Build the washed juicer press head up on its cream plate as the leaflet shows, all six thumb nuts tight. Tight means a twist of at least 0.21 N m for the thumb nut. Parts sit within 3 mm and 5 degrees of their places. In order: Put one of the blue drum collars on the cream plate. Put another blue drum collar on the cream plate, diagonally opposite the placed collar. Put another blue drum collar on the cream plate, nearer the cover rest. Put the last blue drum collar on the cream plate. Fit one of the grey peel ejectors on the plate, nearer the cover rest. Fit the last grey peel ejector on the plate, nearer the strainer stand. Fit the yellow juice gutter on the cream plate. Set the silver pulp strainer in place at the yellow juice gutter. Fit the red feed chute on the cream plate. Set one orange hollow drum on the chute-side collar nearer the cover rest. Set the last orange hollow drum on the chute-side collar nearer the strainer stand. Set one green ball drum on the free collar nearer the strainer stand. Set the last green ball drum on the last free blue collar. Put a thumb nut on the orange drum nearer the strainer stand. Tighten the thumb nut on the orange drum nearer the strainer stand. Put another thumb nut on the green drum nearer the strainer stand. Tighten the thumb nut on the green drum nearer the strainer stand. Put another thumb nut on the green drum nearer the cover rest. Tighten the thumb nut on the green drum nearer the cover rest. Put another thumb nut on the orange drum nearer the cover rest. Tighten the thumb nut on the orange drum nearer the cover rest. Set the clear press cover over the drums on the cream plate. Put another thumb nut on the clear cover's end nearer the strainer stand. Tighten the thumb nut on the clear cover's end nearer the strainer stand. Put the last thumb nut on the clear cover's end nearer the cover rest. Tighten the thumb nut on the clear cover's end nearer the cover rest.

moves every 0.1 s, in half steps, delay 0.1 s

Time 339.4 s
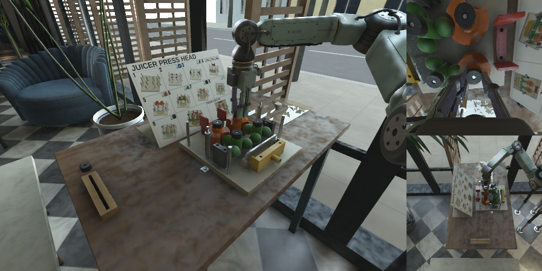C533 R533580408500600500445500584029e623519399

hold
hold
hold
hold
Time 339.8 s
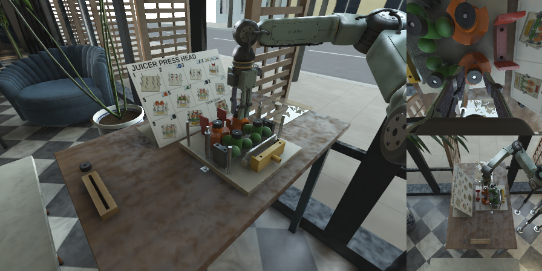C533 R533580407500600500446500584043e623519399

hold
hold
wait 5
R500488500
R500474500
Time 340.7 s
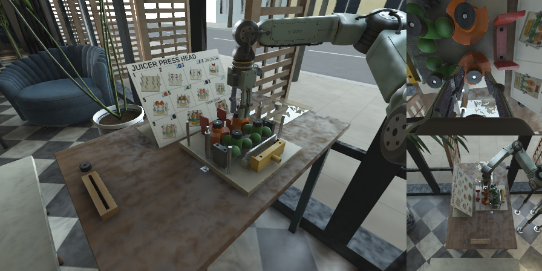C533 R533580407500600500446500584044e623519399

R504454505
R515442513500500500510
R534446531e523490487
R554458550e538500487
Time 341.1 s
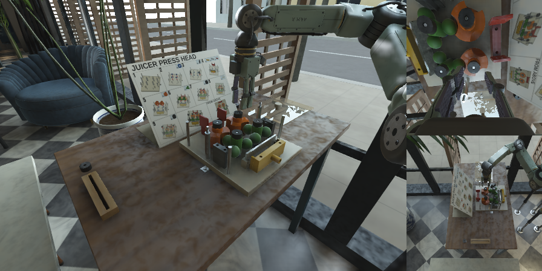C533 R535569410500600500446500584045e624515397

R569480563e547508487
R578494570e551512486
R581510571e549520486
R576518571
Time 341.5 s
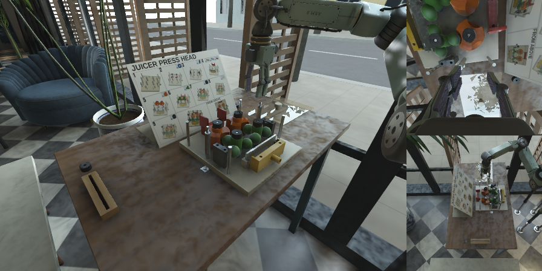C533 R551566423500600500446500584054e634517394

R576524571
R576528569
R576534569
R573536568
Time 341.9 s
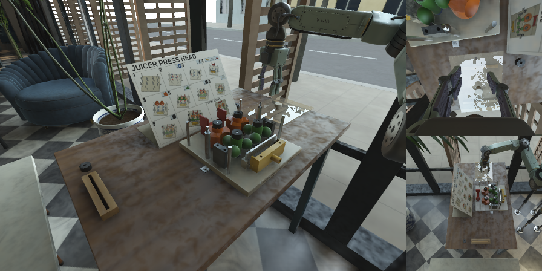C533 R567571439500600499446500584054e643522392

R568538561
R561540556
R549538546
R538534535
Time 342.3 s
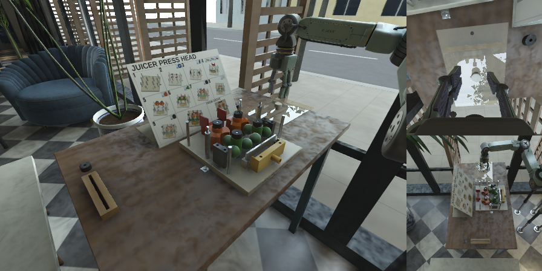C533 R582580452500600499446501584054e647527391

R527534525
R516530517
R507522506
R503514501
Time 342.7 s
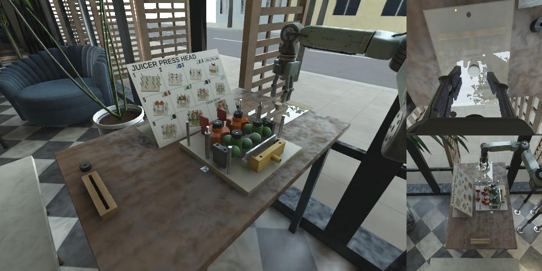C533 R587586456500600499446500584054e649531391

hold
hold
hold
R500506500500500500492
R500516500
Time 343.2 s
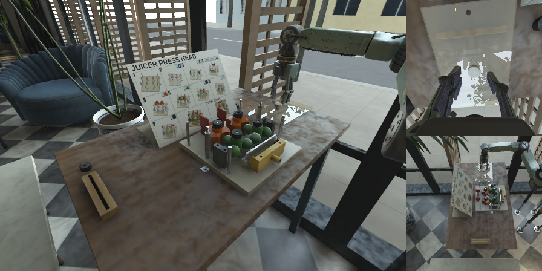C533 R587588456500600500446500584054e649532391

R500528500
R500536500
R500534500
R500526500e504518500
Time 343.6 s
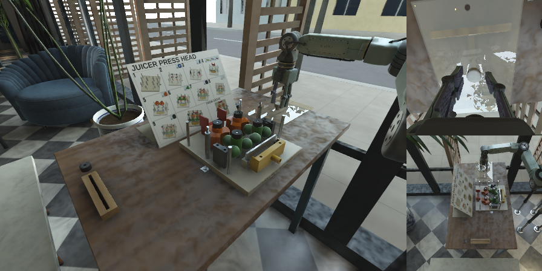C533 R587594456500600500446500584046e650535392

R500514500e503514501
R500508500
hold
hold
